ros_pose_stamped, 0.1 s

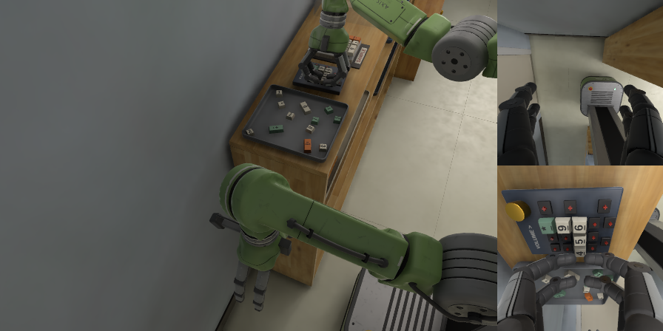R 486 -268 40, -1 31 -95, -100 -4 0, 9, tips 18 -12 131, 18 13 131, -18 13 130, -18 -13 130. L 419 242 63, 0 0 -100, 0 -100 0, 126, tips 18 74 147, 18 -74 147, -18 -74 147, -18 74 147. Base. Camera 284 452 749, 31 -48 -82, -90 -43 -9
right_pose: {position: {x: 0.4860, y: -0.2682, z: 0.0403}, orientation: {x: -0.711, y: 0.685, z: 0.113, w: 0.111}}
right_gripper: {position: 0.0093}
right_thumb: {thumb_x: 0.0183, thumb_y: -0.0121, thumb_z: 0.1307}
right_index: {index_x: 0.0184, index_y: 0.0131, index_z: 0.1306}
right_middle: {middle_x: -0.0184, middle_y: 0.0127, middle_z: 0.1301}
right_ring: {ring_x: -0.0184, ring_y: -0.0130, ring_z: 0.1302}
left_pose: {position: {x: 0.4189, y: 0.2416, z: 0.0629}, orientation: {x: -1.000, y: 0.000, z: 0.001, w: 0.000}}
left_gripper: {position: 0.1261}
left_thumb: {thumb_x: 0.0184, thumb_y: 0.0740, thumb_z: 0.1466}
left_index: {index_x: 0.0184, index_y: -0.0741, index_z: 0.1465}
left_middle: {middle_x: -0.0184, middle_y: -0.0741, middle_z: 0.1465}
left_ring: {ring_x: -0.0184, ring_y: 0.0741, ring_z: 0.1465}
base: {forward: 0.0000, left: 0.0000, turn_left: 0.000}

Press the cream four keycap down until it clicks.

right_pose: {position: {x: 0.4853, y: -0.2670, z: 0.0396}, orientation: {x: -0.711, y: 0.685, z: 0.113, w: 0.111}}
right_gripper: {position: 0.0057}
right_thumb: {thumb_x: 0.0183, thumb_y: -0.0111, thumb_z: 0.1297}
right_index: {index_x: 0.0184, index_y: 0.0111, index_z: 0.1296}
right_middle: {middle_x: -0.0184, middle_y: 0.0117, middle_z: 0.1291}
right_ring: {ring_x: -0.0184, ring_y: -0.0115, ring_z: 0.1301}
left_pose: {position: {x: 0.4189, y: 0.2414, z: 0.0629}, orientation: {x: -1.000, y: 0.000, z: 0.001, w: 0.000}}
base: {forward: -0.0001, left: 0.0000, turn_left: 0.000}
